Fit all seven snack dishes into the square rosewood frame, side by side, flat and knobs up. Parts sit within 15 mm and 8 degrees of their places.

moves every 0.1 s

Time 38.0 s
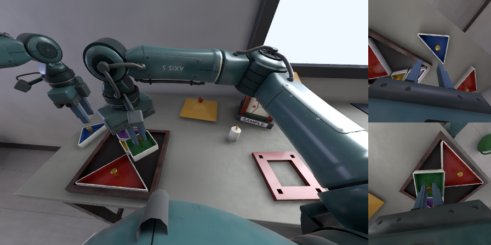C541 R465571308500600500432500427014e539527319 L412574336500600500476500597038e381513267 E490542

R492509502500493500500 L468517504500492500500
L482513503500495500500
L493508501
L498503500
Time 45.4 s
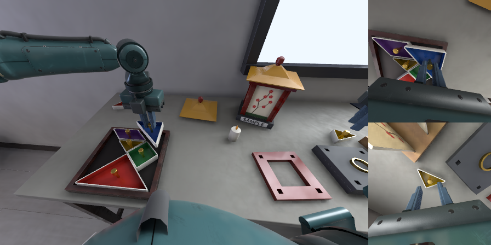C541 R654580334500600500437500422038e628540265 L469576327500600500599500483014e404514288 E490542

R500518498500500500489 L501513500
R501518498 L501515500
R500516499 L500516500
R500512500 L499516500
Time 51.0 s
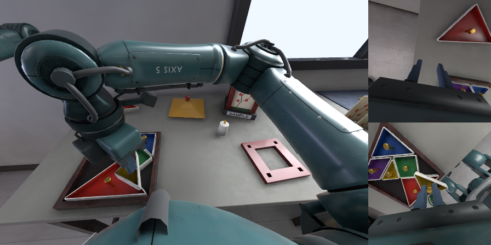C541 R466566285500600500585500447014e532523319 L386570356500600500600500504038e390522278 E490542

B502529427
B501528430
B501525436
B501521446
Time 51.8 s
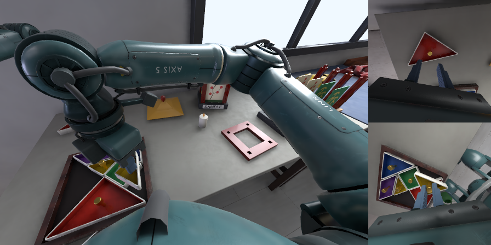C541 R466567285500600500585500447014e533523318 L386570356500600500600500504038e390522281 E490542

hold
hold
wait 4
R500504500 L500506501
R499510500 L500513501
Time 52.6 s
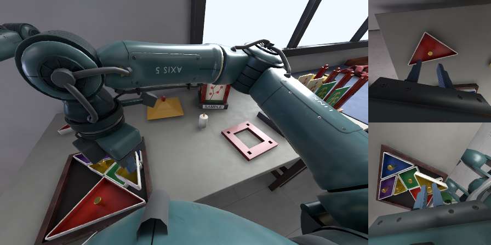C541 R466567285500600500585500447014e533524318 L386571356500600500600500504038e390522281 E490542

R498517501500499500500 L500522502
R498521501 L500527502
R499522501 L500530502
R499520500 L500530501500500500489
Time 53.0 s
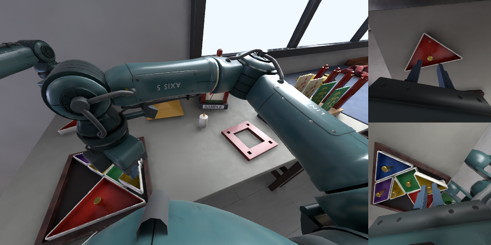C541 R465575286500600499585499447014e533528318 L386581357500600500600500504038e389527281 E490542

R500519500 L500525501
R500518500 L500519500
R500516500 L500513500
R500515500 L500508500500500500473
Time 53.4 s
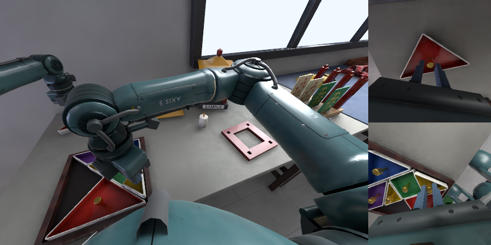C541 R465583286500600499585499447014e533532319 L386590357500600500600500504027e388531281 E490542

R500512500
R500509500
R500506500
R500503500
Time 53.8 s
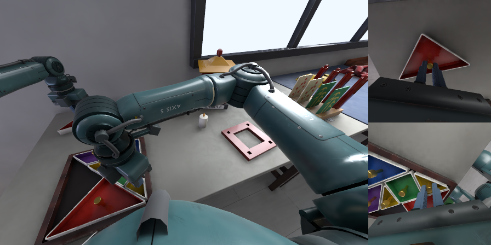C541 R465587286500600500585500447014e533534319 L386591357500600500600500504015e388532281 E490542

hold
hold
R500500500499500499524 L500488500
R500499500 L501475498500501500500e501484498
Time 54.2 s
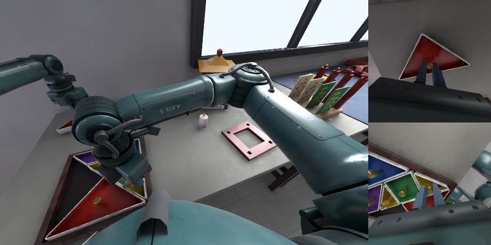C542 R465587286501600499585499447022e533534319 L386588357500600500600500504015e388531281 E490542

L506461489500507500500
R500497500 L511455478500515500500
R500489500 L517462463500525500500
R501480500 L523473452500533500500
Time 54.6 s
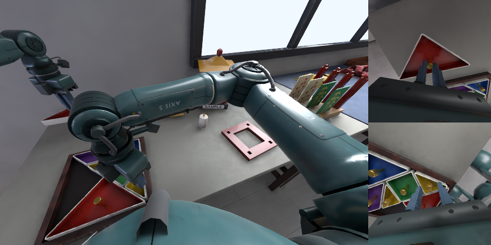C542 R465584286501600499585499447038e533533319 L392572346500600500597500477015e382522273 E490542

R511471501 L528485443500539500500e471495456
R524465504 L530493438500543500500e474500456
R538470506501500501500 L532499435499545500500e477506458
R545481506 L533500434499545500500e481508461
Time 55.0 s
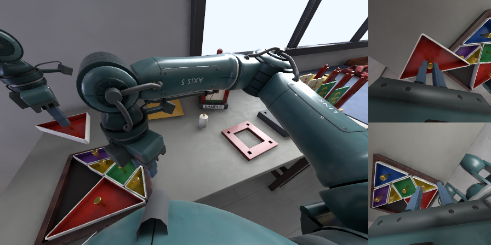C541 R477571288500600500585500447038e542527320 L404569320500600501566501425015e371522255 E490542

R540491505500500500500 L533501434499545500500e485508464
R529497503 L532501435499545500500e487509466
R515500502 L529505439499542500500e491509472
R506501501 L526509446499538500500
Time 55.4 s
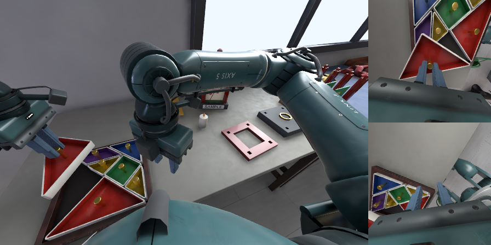C541 R487570289500600500585500447038e554527321 L416570297500600501518501402015e366526241 E490542

L520513459499529500500
L514515474499518499500
L507512487500509499500
hold
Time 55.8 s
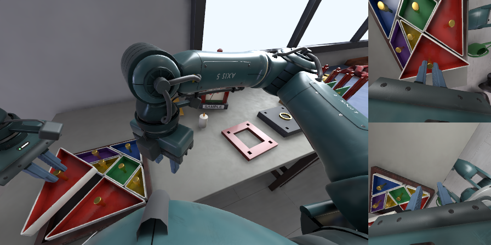C542 R487570289500600500585500447038e555527321 L422575284500600500487500401015e364529236 E490542

L501500499500501500500
hold
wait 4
L499500500
L499501500
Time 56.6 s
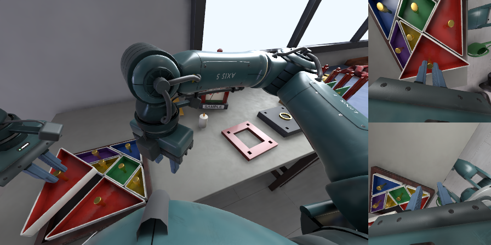C541 R487570289500600500585500447038e554527321 L422575284500600500487500401015e364529236 E490542

hold
hold
hold
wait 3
L500502500
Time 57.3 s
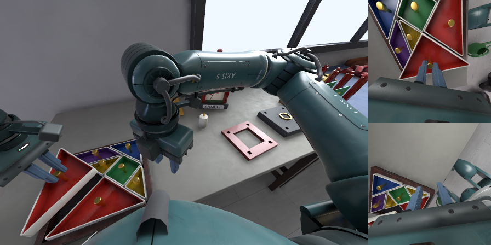C541 R487570289500600500585500447038e554527321 L422575284500600500487500401015e364529236 E490542

L501506499500499500500
L501510498
L500512498
L500513499
